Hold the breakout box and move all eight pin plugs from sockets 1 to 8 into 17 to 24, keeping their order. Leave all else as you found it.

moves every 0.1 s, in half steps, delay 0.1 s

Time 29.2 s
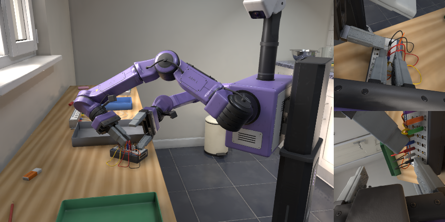C517 R473594480458528414517596523089e556577586 L465601485572557461453500412013e501535507

hold
hold
hold
L493498498
L493490498
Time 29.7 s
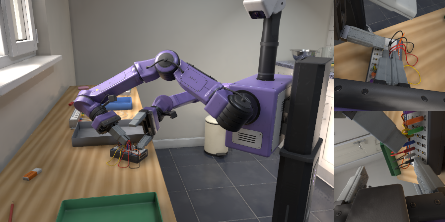C517 R473594480458528414517596523089e556577586 L465601485572558461453499412005e501535508

L493484498
L494482500
L498486504
L502494511
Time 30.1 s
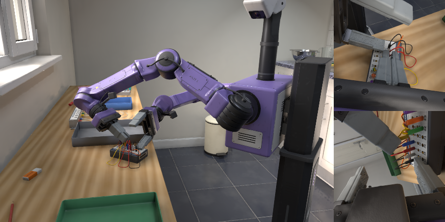C517 R473594480458528414517596523089e556577586 L465598485572558461453499412005e501534507

L507500523
L510504529
L508506525
L503508516
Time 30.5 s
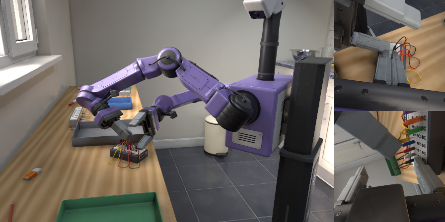C517 R473594480458528414517596523089e556577586 L467597489572558461453499412005e503533508

L499510508501498499500
L497514503
L494518500
L495518497
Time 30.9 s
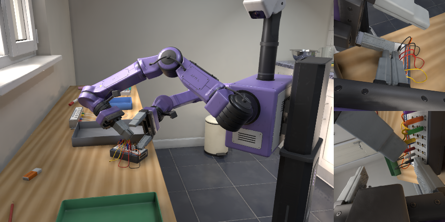C517 R473594480458528414517596523089e556577586 L468598491572558462453500412005e504533509

hold
L493512498
hold
hold
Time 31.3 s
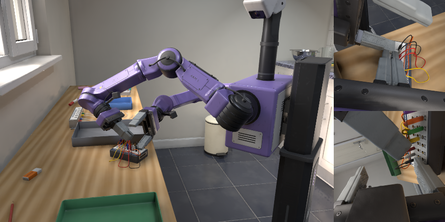C517 R473594480458528414517596523089e556577586 L468599490572558462454500411005e503533509

hold
hold
L494512500
L494518500
L493522498
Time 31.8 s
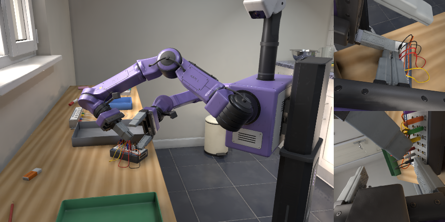C517 R473594480458528414517596523089e556577586 L468600491572558462454500411005e503534509

L495524497
L495520497
hold
hold
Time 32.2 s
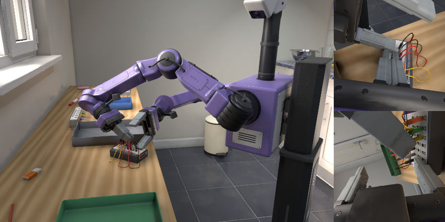C517 R473594480458528414516596523089e556577586 L468601491572557462453500412005e503534509

hold
L494512500e504504510
L494506500500500500510
L494504500
L495500497
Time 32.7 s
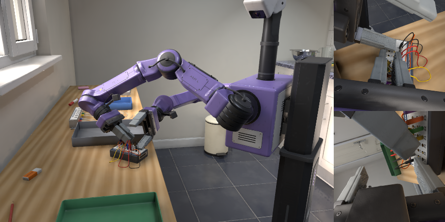C517 R473594480458528414517596523089e556577586 L468601491573557462453500411015e503535510

hold
L495500497
L493492498
L493480498
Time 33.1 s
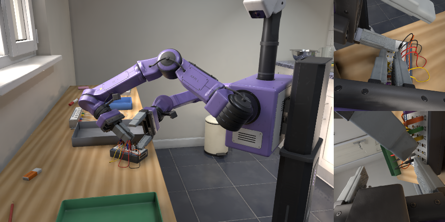C517 R473594480458528414517596523089e556576586 L468600490572558462453500412015e503534510

L495470491
L497466479
L501472462
L503484452
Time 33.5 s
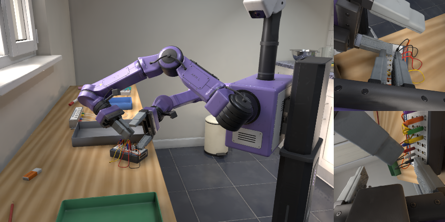C517 R473594480458528414517596523089e556576586 L468595489572558462453499412015e504532509

L502502460
L499520474
L489530491
L483534502
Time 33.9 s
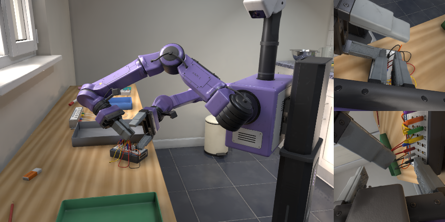C517 R473594480458528414517596523089e556576586 L469595483572558462453500412015e505530508

L483532505
L487528503
L492524499
L496518498
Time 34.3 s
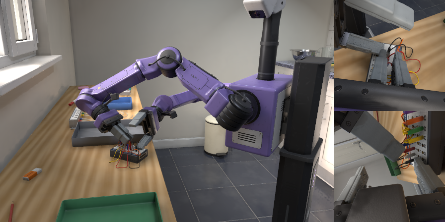C517 R473594480458528414517596523089e556576586 L467599484572557462453500412015e503532508

L496514498
hold
hold
L494506500501500499486
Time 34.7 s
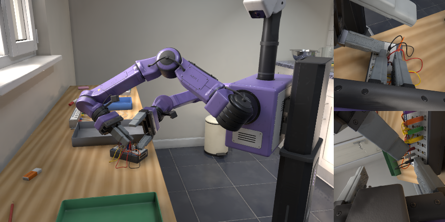C517 R473594480458528414517596523089e556576586 L467601484572558462453499412014e502533508

hold
hold
hold
L495504497500500500500
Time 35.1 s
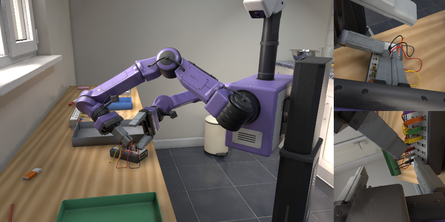C517 R473594480458528414517596523089e556576586 L467601484572557462453500412005e502533508

hold
hold
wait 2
L494498500
L494490500
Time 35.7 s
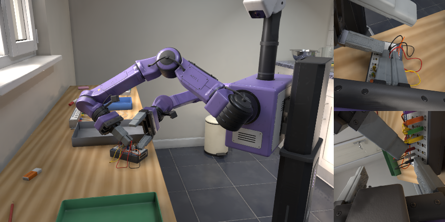C517 R473594480458528414517596523089e556577586 L467601484572558462453500412005e502533508

L494484500e507496505
L494480500
L498486504
L502494511
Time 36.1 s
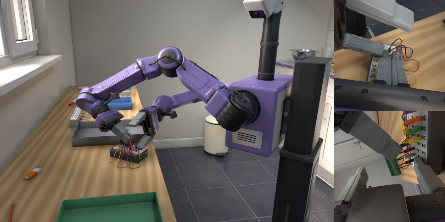C517 R473594480458528414517596523089e556576586 L467598484572558462453500412005e503532508

L507500520
L508504527
L507506523
L505508517
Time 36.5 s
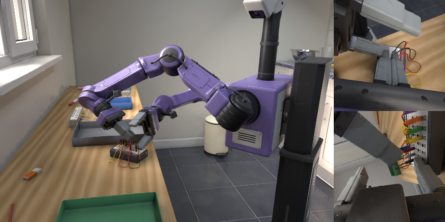C517 R473594480458528414517596523089e556577586 L469597487572558462453499412005e505531509

L499510508
L497514503
L494516500
L494518500
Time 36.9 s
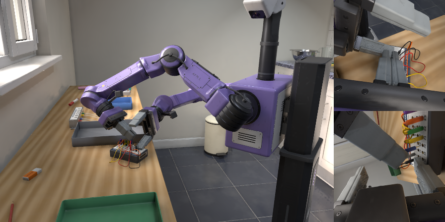C517 R473594480458528414517596523089e556577586 L470598489572558462453500412005e506531510

hold
hold
hold
L495508497
hold
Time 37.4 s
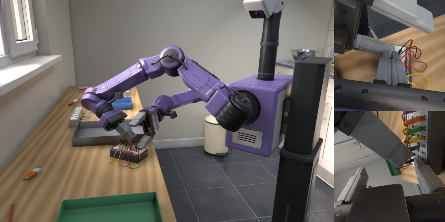C517 R473594480458528414517596523089e556577586 L470599489572558462453500412005e505532510

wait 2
L493512498
L493518498
L493522498
L494526500
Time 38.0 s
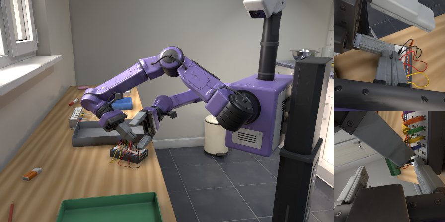C517 R473594480458528414517596523089e556577586 L470600489572558462453500412005e505532510

hold
hold
hold
hold
L496512498
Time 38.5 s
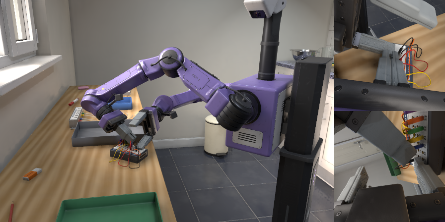C517 R473594480458528414516596523089e556577586 L470601489572557461453499412005e504533510

L495506497500500500510
L495504497
L495502497500500500500
hold
L494500500
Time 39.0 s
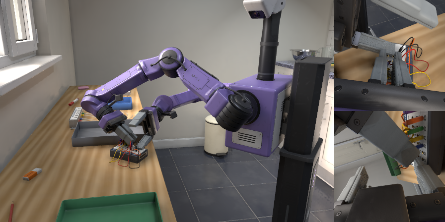C517 R473594480458528414517596523089e556576586 L470601489572557461453499412015e505533511

L492492499
L493480498
L495470488
L499466477
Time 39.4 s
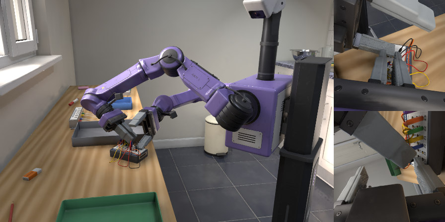C517 R473594480458528414517596523089e556576586 L470599489572558461453499412015e505532510

L502472463e512480495
L506482452e510484496
L504502459
L499518474
